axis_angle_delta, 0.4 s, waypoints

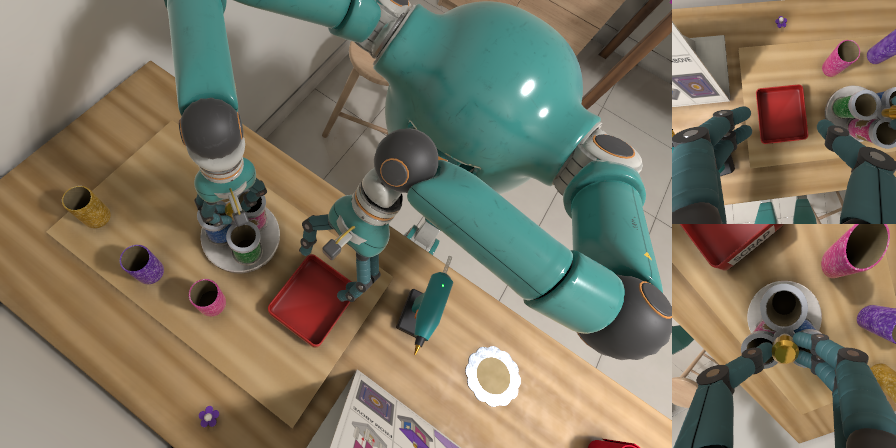R 500 -219 148, 0 1 -100, 89 -46 0, 21, tips 0 -20 145, 12 18 146, -12 19 146. L 499 -23 204, 41 -5 -91, -13 -99 0, 73, tips 0 46 145, 12 -44 147, -12 -44 147. Base. Camera 671 33 812, -36 -14 -92, -60 79 12

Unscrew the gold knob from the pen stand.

right position: 0.0 -0.1 0.0; rotation: -0.01 0.00 1.00 49.4; gripper: 2.0; thumb: 0.0 -0.1 0.0; index: 0.0 0.1 0.0; middle: 0.0 0.1 0.0
left position: -0.1 0.1 0.0; rotation: 0.17 0.90 -0.39 0.6; gripper: 7.4; thumb: 0.0 0.0 0.0; index: 0.0 0.0 0.0; middle: 0.0 0.0 0.0
base: 0.0 0.1 0.0
